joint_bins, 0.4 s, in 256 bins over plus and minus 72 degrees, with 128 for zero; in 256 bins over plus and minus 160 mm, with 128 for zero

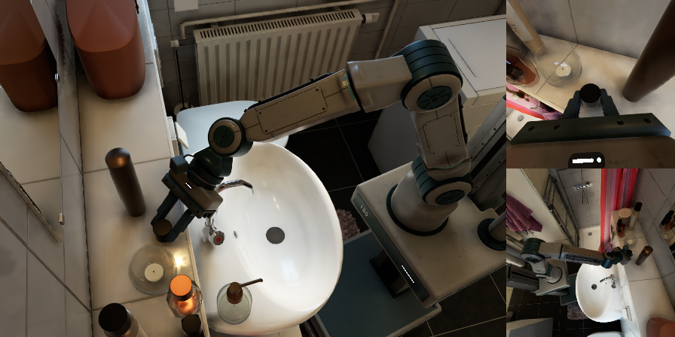R joints 20 21 0 97 62 32 -82, 697 -111 1236, 75 24 -62, 30 -95 0, 35. Torso joints 615. Camera 741 287 2040, -27 -47 -84, -90 44 4

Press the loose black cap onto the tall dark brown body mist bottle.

119 121 120 125 112 126 155 68 128
